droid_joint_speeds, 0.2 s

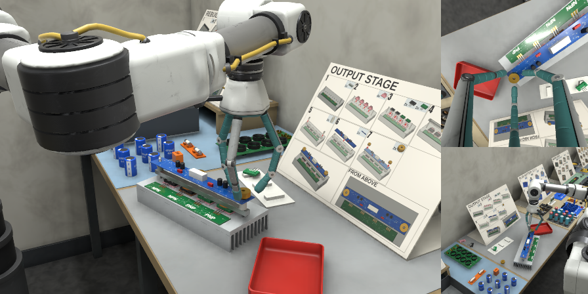R joints 120 92 -107 111 -89 96 167, 401 -448 884, 0 0 -100, 85 52 0, 42, tips 0 -28 200, 23 14 200, -23 13 200. Torso joints 258. Base. Camera -59 -1003 1246, 55 75 -36, 80 -59 0

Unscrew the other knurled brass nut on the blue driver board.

[-0.03, 0.01, -0.01, 0.01, -0.02, -0.04, 0.00, 0.76, 0.000, 0.000, 0.000, 0.000, 0.000, 0.000, 0.000, 0.000, 0.000, 0.000, 0.000, 0.000, 0.00]
